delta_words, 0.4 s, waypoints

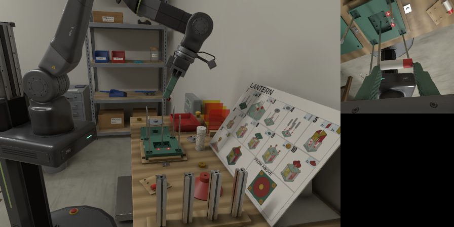R -3 168 699, -40 92 -2, -9 -6 -99, 49. Base. Camera 406, 1 32 95, 100 -3 0

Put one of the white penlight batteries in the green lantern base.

R right 13 down 23 away 41 tipaway 3 ccw 15 tipleft 7 close 6 B500500500
